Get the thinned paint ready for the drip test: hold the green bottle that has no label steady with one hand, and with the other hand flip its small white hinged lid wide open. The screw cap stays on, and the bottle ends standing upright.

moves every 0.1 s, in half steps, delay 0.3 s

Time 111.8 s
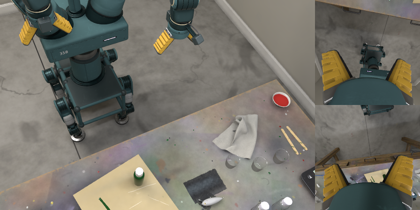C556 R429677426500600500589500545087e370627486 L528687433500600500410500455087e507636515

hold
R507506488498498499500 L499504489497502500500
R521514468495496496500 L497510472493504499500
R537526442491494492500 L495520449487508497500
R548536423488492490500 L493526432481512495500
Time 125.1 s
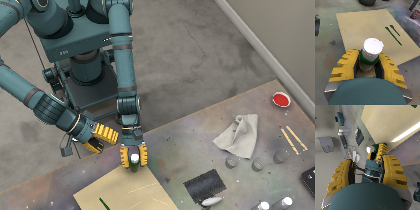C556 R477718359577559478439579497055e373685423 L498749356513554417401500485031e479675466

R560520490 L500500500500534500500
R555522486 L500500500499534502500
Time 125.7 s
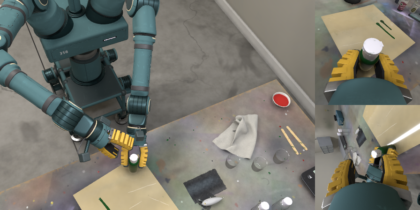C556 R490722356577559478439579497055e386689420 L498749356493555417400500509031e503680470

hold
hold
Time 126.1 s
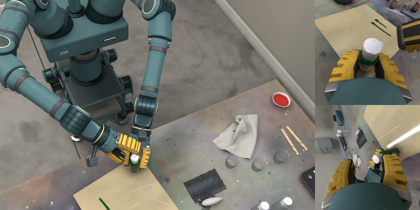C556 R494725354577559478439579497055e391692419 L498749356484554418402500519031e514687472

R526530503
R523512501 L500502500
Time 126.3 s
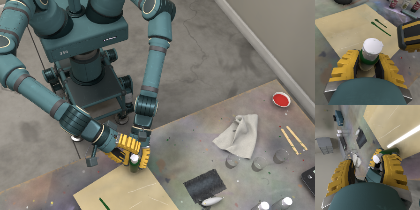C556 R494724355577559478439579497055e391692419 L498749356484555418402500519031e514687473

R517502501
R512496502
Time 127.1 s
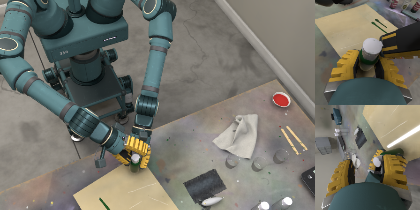C556 R499728355577560478438578497057e396694419 L499749356484554418402500519031e514687473

R516486503
R517490504
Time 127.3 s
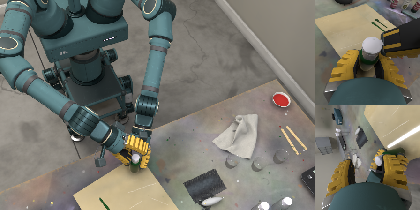C556 R499726355577560478438579497056e396693419 L499749356484555418402500519031e514687473

R525494505
R529498506
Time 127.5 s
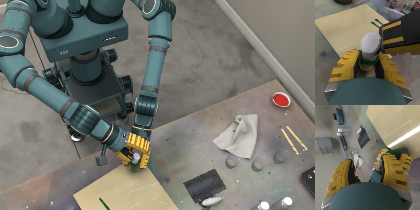C556 R501724356577559478439579497055e397692420 L498749356484555418402500519031e514687473

R531502507
R526506506
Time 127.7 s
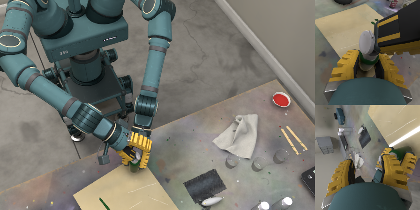C556 R502723356577559478439579497055e399692420 L498749356484555418402500519031e514687473

R519504502
R510502500
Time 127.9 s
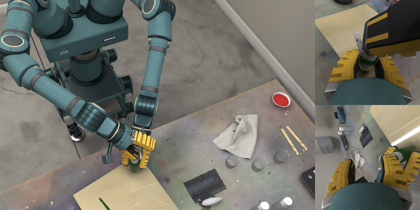C556 R505723357577559478439579497055e402692420 L498749356484555418402500519031e514687472

R500492500
R493480499e492496501
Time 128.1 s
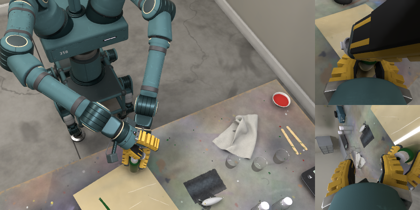C556 R508723357577559478439579497055e404692420 L498749356484555418402500519031e514687472

R474468494
R454466490
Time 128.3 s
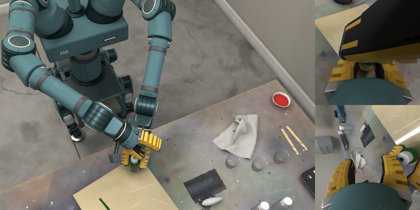C556 R509723357577559478439579497055e405692421 L498749356484555418402500519031e514687473

R435472485
R426482483
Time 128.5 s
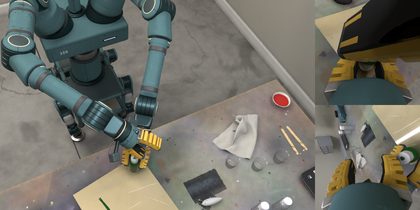C556 R509722357577559478439579497055e405692421 L498749356484555418402500519031e514687473

R435492485
R452496489
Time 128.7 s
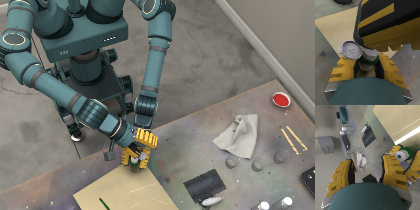C556 R504718356577559477439579497055e401690421 L498749356484555418402500519031e514687473

R477500494
hold
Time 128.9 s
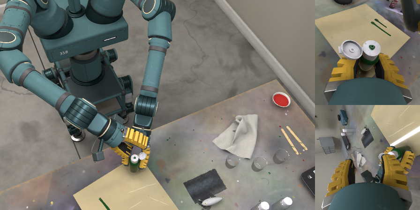C556 R497716355577559477439579497055e394689420 L498749356484555418402500519031e514687473

R498500499
R500500500
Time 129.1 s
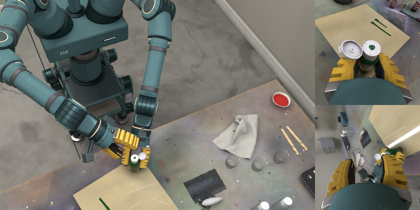C556 R491715354577559478439579497055e390688420 L498749356484555418402500519031e514687473

R497498500 L501500498
R489492504 L503492490
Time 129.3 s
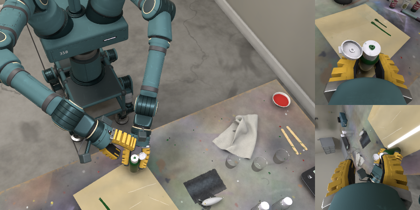C556 R490715353577559478439579497055e389688420 L498749356484555418402500519031e514687473

R477482507 L508486478
R461472510 L514486460
R452466515 L520492447
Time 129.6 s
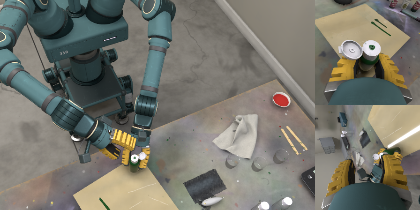C556 R490715353577559478439579497055e389688420 L498749356484555418402500519031e514687473

R446464515 L521504452
R449468515 L514512470
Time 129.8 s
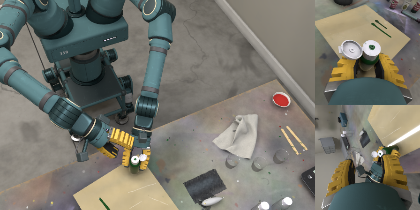C556 R488713354577559477439579497055e386687421 L499748354484555418402500519031e514689472

R457472514 L509510486
R471482510 L503506497
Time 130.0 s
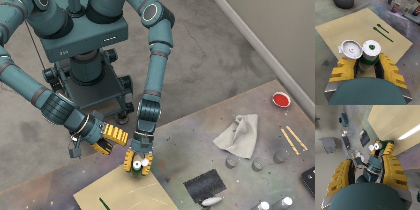C556 R483710355577559477439579497055e381684422 L501747348484555418402500520031e513697469

hold
hold
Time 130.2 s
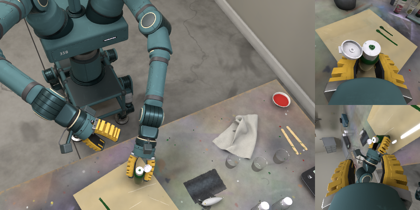C556 R477706357577559477439579497055e376681424 L503748345484555418402500520031e511703468

R500500500
hold
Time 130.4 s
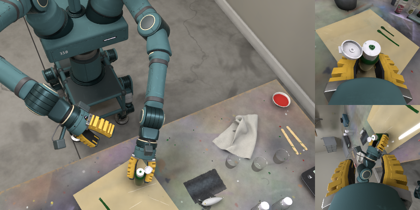C556 R474704358577559477439579497055e373679425 L503749344484555418402500519031e511704467

L498502499500500500540
L498502499500500500540
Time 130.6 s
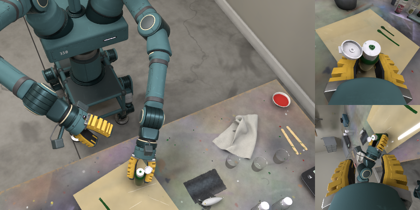C556 R473704358577559478439579497055e372679425 L503749344484555418402500519031e511704467

L500502500500500500540
L500502500500500500540
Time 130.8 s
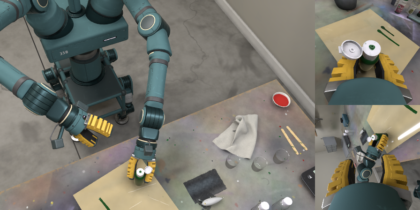C556 R473704358577559478439579497055e372679425 L503749345484555418402500519031e511704467

L500500500500500500519
hold
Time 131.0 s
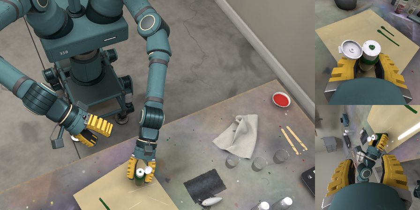C556 R473704358577559478439579497055e372679425 L503749344484555418402500519034e511704467

L500498503
L504494514
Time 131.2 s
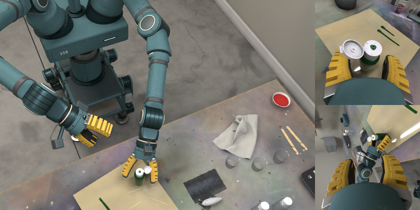C556 R473704358577559478439579497055e372679425 L503749344484555418402500519071e511704467

L507486529
L512476549
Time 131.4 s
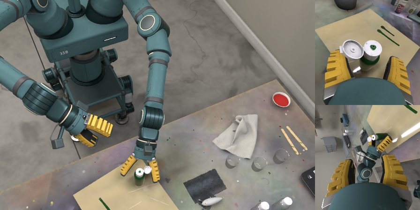C556 R473704358577559478439579497055e372679425 L503749344484555418402500519075e511704467

L512468564
L516462570
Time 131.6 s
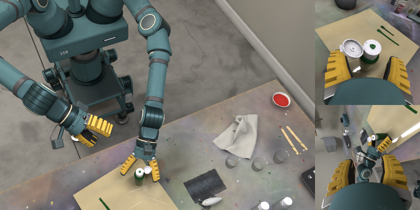C556 R473704358577559478439579497055e372679425 L503749345484555418402500519075e512703468

L514458571
L512456567
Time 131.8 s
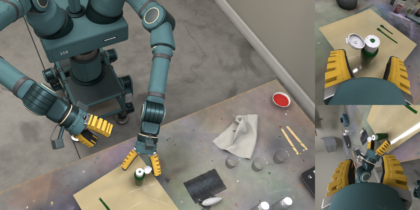C556 R473704358577559478439579497055e372679425 L504746350484554418402500519075e516696471

L512456559
L510462547
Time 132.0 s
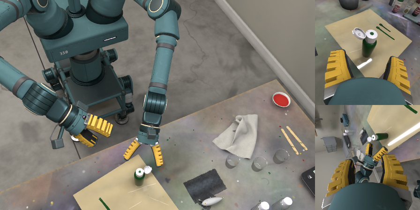C556 R473704358577559478439579497055e372679425 L506743357484554418402500519075e520686476

L506470536
L502482520
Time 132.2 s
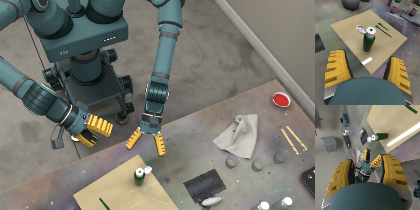C556 R473704358577559478439579497055e372679425 L507738365484554418402500519075e522678482

hold
L500500500
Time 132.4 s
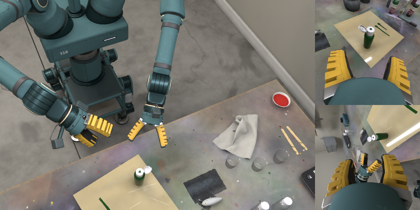C556 R473704358577559478439579497055e372679425 L508734370484554418402500519075e523672487

hold
hold
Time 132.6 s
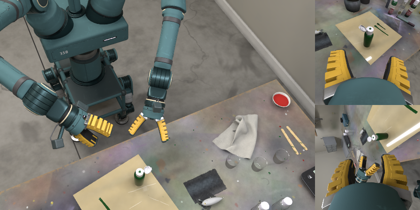C556 R473704358577559478439579497055e372679425 L509732373484554418402500519075e524669489

hold
hold
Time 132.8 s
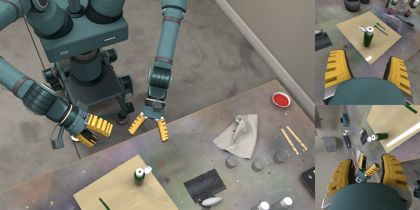C556 R473704358577559478439579497055e372679425 L509732373484555418402500519075e524669489

hold
hold
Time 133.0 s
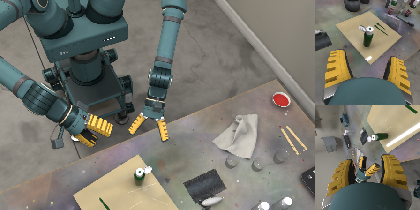C556 R473704358577559478439579497055e372679425 L509732373484555418402500519075e524669489

hold
hold
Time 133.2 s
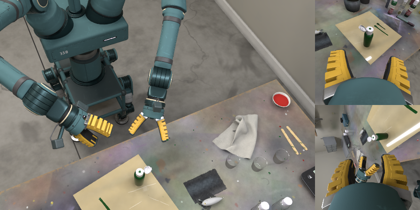C556 R473704358577559478439579497055e372679425 L509732373484555418402500519075e524669489

hold
hold
